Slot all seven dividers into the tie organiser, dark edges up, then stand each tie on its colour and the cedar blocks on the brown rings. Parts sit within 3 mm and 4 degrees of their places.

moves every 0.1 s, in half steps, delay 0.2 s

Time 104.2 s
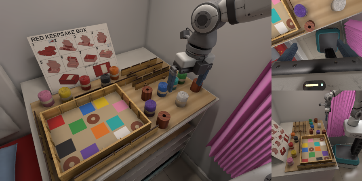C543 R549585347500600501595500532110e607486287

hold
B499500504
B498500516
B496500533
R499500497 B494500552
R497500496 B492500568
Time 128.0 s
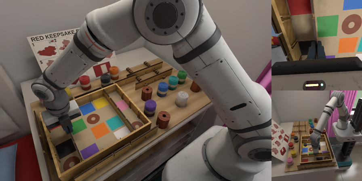C543 R442633328499600499582501558004e514516315

R500512500
hold
hold
R500504500501500498516
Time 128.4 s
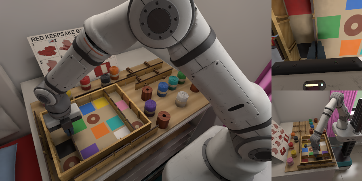C543 R442635328498600499582502558004e513517315

R500502500
R502498501
R502492501
R500476500
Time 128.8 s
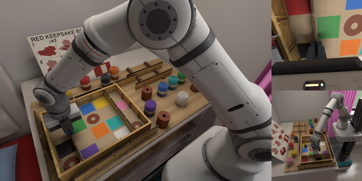C543 R443635328499600500582501558015e513517315

R497456496
R490430493
R477418483500502500494
R451438465
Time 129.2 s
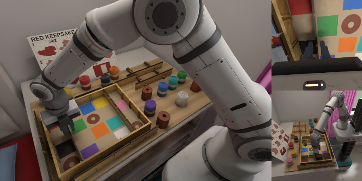C543 R442626327499600500582501558020e516513314

R430474449
R425502449
R438512455500502500500
R458512468
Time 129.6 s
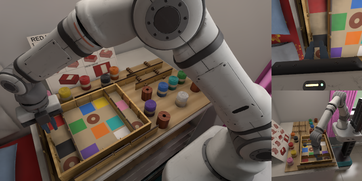C543 R429618318500600500582500557014e511517309

R474510481
hold
hold
hold
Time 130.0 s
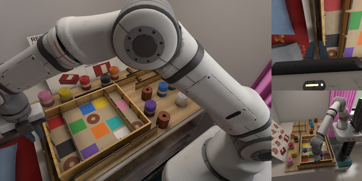C543 R422620313500600500583500556014e507523307

R500500500
R500502500
R500516500
R501534498
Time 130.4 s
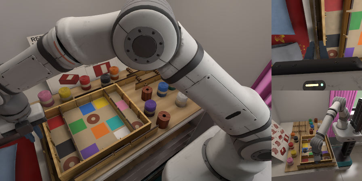C543 R422620313499600500583501556014e507523307

R501550498
R500554500
R500542500
R500528500500500500486
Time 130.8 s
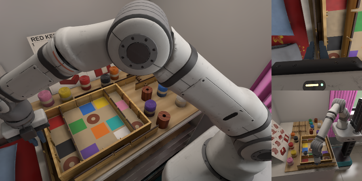C543 R422630313499600500583501556014e504527307

R500514500
R500506500
hold
hold
